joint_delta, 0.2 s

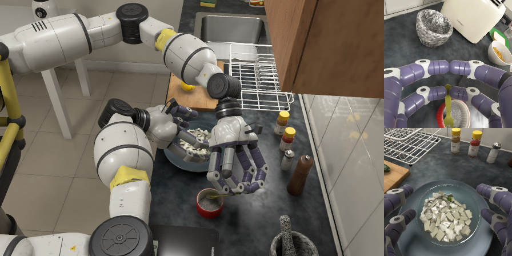R joints 92 0 -97 104 -147 80 2, 713 242 89, 77 30 -56, 36 -93 0, 134, tips 29 -86 236, 29 73 235, -29 88 234, -29 -88 235. L joints 93 30 -96 84 -51 40 -105, 832 -45 122, 13 -81 -57, -80 -42 41, 0, tips 29 13 210, 29 -9 210, -29 -14 211, -29 15 211. Torso joints 618. Camera 635 -623 987, 5 71 -71, 100 -4 2

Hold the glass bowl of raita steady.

R500500500500500501500499t500501500i500501500m500488501r500512501 L566462433497455502600500t500499500i500501499m500503499r500497499
